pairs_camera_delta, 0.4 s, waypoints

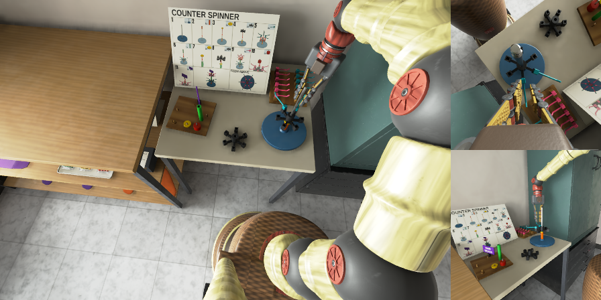R 275 -192 729, -13 51 85, -77 -59 24, 20. Base. Camera 734, 0 -42 -91

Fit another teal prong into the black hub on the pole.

position x=+16 y=-52 z=+22 rotation rx=-1.0 ry=+8.4 rz=+18.1 | base forward=+0 left=+0 turn_left=+0.0
